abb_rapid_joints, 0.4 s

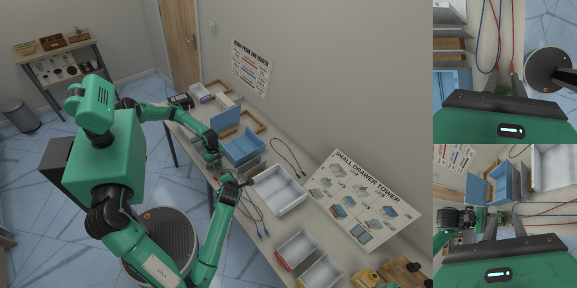R joints 39 35 -47 119 -113 60 38, 532 -15 236, 25 77 -59, 47 -63 -62, 34. L joints 33 41 -52 121 -127 86 -14, 478 135 104, 15 -28 -95, -96 -27 -7, 32. Torso joints 766. Base. Camera 387 -578 1190, 8 63 -77, 99 -14 -2
T_ROB_R: MoveAbsJ [38.9,34.9,-46.9,118.5,-113.5,60.1,38.1], vmax, fine, tool0;
T_ROB_R: g_MoveTo 33.9;
T_ROB_L: MoveAbsJ [33.5,41.0,-51.7,120.9,-127.1,85.9,-14.2], vmax, fine, tool0;
T_ROB_L: g_MoveTo 32.0;
Set_torso [766.3];
Set_base [0.0,0.0,0.0];

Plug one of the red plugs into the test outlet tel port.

T_ROB_L: MoveAbsJ [30.0,39.9,-53.0,122.8,-132.0,93.6,4.1], vmax, fine, tool0;
